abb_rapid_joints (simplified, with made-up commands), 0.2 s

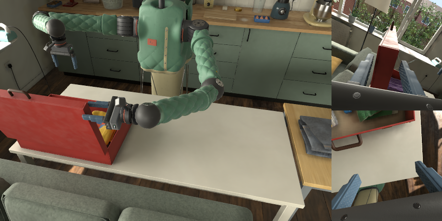R joints 109 78 -91 125 103 -102 48, 576 -426 1072, 0 0 -100, 0 -100 0, 100. L joints 79 18 -54 56 138 -59 -54, 1045 -40 1197, 7 -100 -2, -97 -7 21, 48. Torso joints 578. Base. Camera 1633 355 1739, -76 -16 -64, -21 98 1
T_ROB_R: MoveAbsJ [109.3,77.7,-91.5,124.9,102.8,-101.7,48.3], v10, fine, tool0;
T_ROB_R: g_MoveTo 100.2;
T_ROB_L: MoveAbsJ [79.4,17.6,-53.6,55.8,137.7,-58.8,-54.0], v10, fine, tool0;
T_ROB_L: g_MoveTo 47.6;
Set_torso [578.0];
Set_base [0.0,0.0,0.0];

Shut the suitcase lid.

T_ROB_R: MoveAbsJ [109.3,77.6,-91.4,125.0,102.8,-101.7,48.4], v10, fine, tool0;
T_ROB_L: MoveAbsJ [79.0,17.9,-53.7,58.1,138.5,-58.3,-57.1], v100, fine, tool0;
Set_base [0.1,0.0,0.0];
